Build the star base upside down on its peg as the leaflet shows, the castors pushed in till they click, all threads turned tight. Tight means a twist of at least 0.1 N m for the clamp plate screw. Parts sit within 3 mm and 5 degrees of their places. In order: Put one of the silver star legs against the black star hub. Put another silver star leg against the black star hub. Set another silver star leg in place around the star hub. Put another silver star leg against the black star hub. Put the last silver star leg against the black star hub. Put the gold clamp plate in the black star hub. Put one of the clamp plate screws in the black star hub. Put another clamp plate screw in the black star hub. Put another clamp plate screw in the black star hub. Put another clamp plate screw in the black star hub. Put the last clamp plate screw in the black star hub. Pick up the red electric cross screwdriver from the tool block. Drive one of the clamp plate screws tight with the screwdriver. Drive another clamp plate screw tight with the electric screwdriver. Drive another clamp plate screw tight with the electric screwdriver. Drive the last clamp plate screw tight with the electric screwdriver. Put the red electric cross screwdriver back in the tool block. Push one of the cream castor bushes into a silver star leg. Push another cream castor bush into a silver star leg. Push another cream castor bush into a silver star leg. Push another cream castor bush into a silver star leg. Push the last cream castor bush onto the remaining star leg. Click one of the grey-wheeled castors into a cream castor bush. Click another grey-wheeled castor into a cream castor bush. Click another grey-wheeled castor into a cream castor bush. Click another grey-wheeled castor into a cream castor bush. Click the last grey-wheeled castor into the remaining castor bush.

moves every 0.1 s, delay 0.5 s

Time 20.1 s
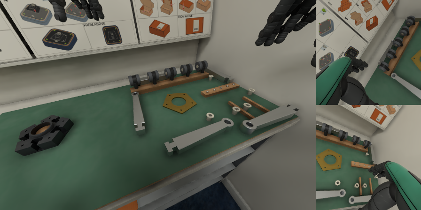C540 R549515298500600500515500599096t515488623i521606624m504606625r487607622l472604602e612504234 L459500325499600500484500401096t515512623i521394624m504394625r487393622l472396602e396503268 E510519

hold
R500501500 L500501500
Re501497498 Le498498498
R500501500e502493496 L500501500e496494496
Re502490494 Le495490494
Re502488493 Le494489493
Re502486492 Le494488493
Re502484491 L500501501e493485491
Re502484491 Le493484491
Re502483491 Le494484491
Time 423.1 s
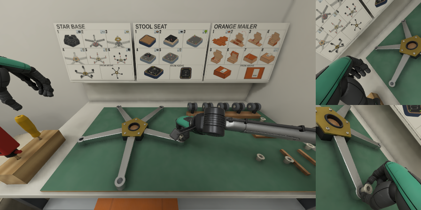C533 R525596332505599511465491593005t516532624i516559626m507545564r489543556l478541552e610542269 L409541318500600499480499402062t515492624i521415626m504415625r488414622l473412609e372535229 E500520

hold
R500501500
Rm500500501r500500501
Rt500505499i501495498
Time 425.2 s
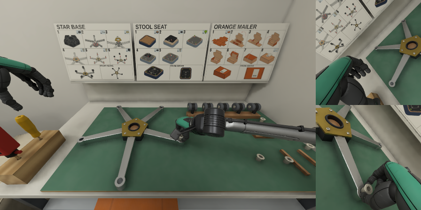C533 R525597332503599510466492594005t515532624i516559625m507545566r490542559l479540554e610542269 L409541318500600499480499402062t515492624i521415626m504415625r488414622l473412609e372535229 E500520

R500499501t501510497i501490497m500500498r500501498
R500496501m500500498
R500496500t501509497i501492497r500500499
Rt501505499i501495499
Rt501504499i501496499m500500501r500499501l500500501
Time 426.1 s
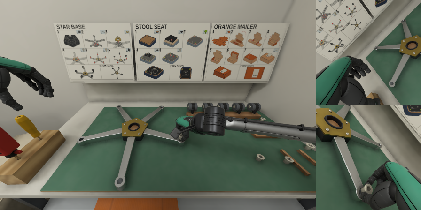C533 R525596332503599510466492594004t515533624i516559625m507545564r490543557l478541552e610542269 L409541318500600499480499402062t515492624i521415626m504415625r488414622l473412609e372535229 E500520

R500504499
R500503500
R500502500
Rt500506499i500494498
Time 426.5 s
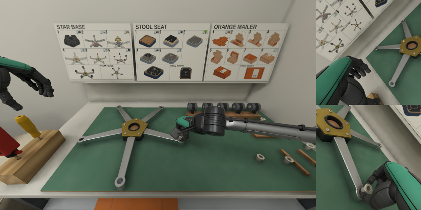C533 R525596332503599510466492594005t516532624i516559626m507545565r490542558l478541553e611542269 L409541318500600499480499402062t515492624i521415626m504415625r488414622l473412609e372535229 E500520

Rt501507498i501493497m500500499
Rt501508498i501492497m500500498r500501498l500501499
Rt501509497i501491497l500501498
R500499500t501511497i501490497m500500498
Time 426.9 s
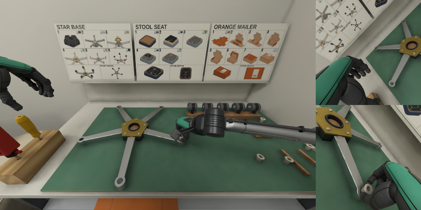C533 R525597332503599510466492593005t516532624i516559626m507545566r490542559l479540554e611542269 L409541318500600499480499402062t515492624i521415626m504415625r488414622l473412609e372535230 E500520

R500496500r499501498
R500496500t501508498i501491497m500500498
Rt501505499i501495498m500500499
R500499500t501503499i501496499m500500501r500499501l500500501
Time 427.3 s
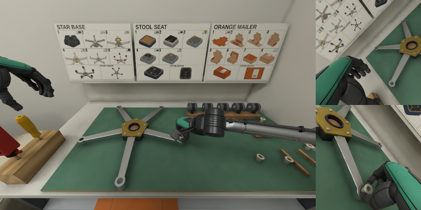C533 R525597332503599510466492594004t515532624i516559625m507545565r490542558l479541553e611542269 L409541318500600499480499402062t515492624i521415626m504415625r488414622l473412609e372535230 E500520

R500499500t500504499m500500503r500499502
Rl501499502
R500502500r500500502
R500505500500500499500
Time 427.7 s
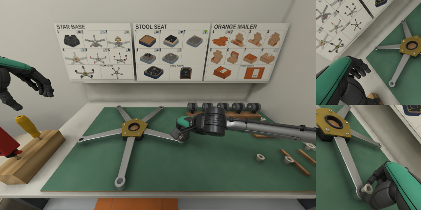C533 R525596331503599510466492594004t516533624i516559625m507545563r490543556l478541551e611542269 L409541318500600499480499402062t515492624i521415626m504415625r488414622l473412609e372535229 E500520

hold
hold
Rm500499501
Rt501505499
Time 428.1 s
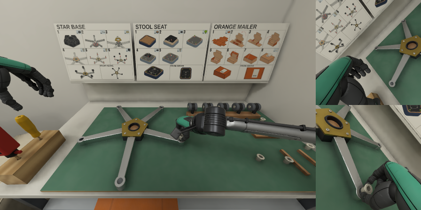C533 R525596332503599510466492594005t516532624i516559625m507545566r490542558l478541553e611542269 L409541318500600499480499402062t515492624i521415626m504415625r488414622l473412609e372535229 E500520

Rt501507499i501493498r500500499
Rt501508498i501492497m500501498r500500498l500501499
Rt501509498i501491497l500501498
R500501499t501510497i501490497m500500497r500501498
R500502499i501490497m500500498
R500502500r500501499
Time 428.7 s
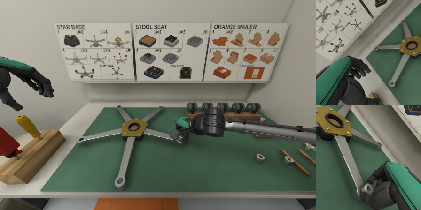C533 R525597332504599510466492594004t515532624i516559625m507544567r490542559l479540554e610542270 L409541318500600499480499402062t515492624i521415626m504415625r488414622l473412609e372535229 E500520

Ri502489496
hold
hold
Rt501505499i501495499
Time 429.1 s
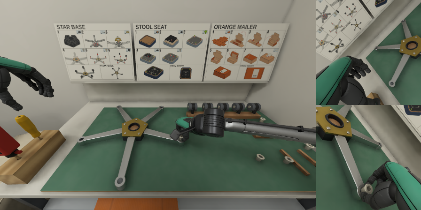C533 R525597331504599510465492594004t515533624i516559625m507544564r490543557l478541552e610542270 L409541318500600499480499402062t515492624i521415626m504415625r488414622l473412609e372535229 E500520

Rt500501500i500501500
Rt500499500
Rt500498500i499501500
Rt500497500i499502500
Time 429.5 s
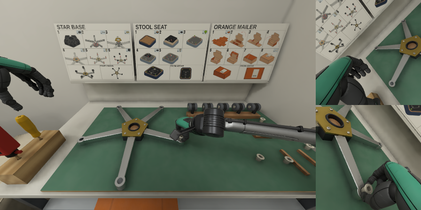C533 R525597331504599510465492594004t515533624i516559625m507545563r490543557l478541552e610542270 L409541318500600499480499402062t515492624i521415626m504415625r488414622l473412609e372535230 E500520

Rt500496500i499502500
Rt500489501i500510500m500500502r500498503l500499502
Rt500486501m499499507r500499504l501497503
Rt500486501m499500505r500498506l500498505
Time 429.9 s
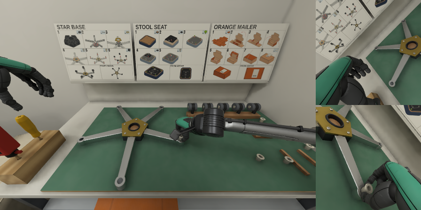C533 R525597332504599510466492594005t515533624i516561626m507545563r490543557l478541552e610542270 L409541318500600499480499402062t515492624i521415626m504415625r488414622l473412609e372535230 E500520

Rt500497500m499500506l500500504
Rt500502500m500500502r500500503l500500503
Rm500500502r500500502
R500496500m500500502r500500502l501500502
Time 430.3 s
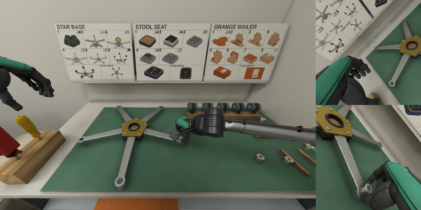C533 R525597331504599510466492594013t515527624i515567626m507545564r490542558l478541553e610542270 L409541318500600499480499402062t515492624i521415626m504415625r488414622l473412609e372535229 E500520

R500491500
R500485500m500500502r500500502
R500482499m500500502r500499501l500500501
R500485499r500499501
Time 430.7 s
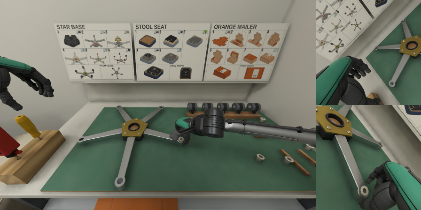C533 R525597331504599510466492594022t515521624i515572626m506544570r490541563l478539557e610542270 L409541318500600499480499402062t515492624i521415626m504415625r488414622l473412609e372535229 E500520

R500492500m500500502
Rm500500501
hold
hold
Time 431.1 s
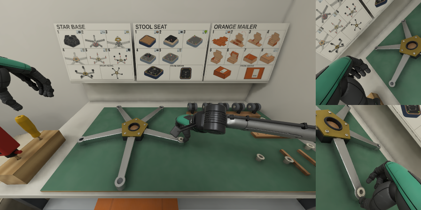C533 R525593331504599510466492594021t515522624i515572626m506544572r490541565l479539559e610541269 L409541318500600499480499402062t515492624i521415626m504415625r488414622l473412609e372535229 E500520

hold
R515501501
R532502503500501501500
R544502503e523499467
R549502502499501501500
R551502500499502501500
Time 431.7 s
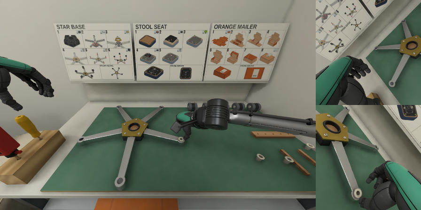C533 R525590331504599510466492594021t515522624i515572626m506544574r490540566l479539559e611540269 L409541318500600499480499402062t515492624i521415626m504415625r488414622l473412609e372535229 E500520

R551503498499502501500
R551503495499501501500
R551503491499501501500
R550503487499502501500
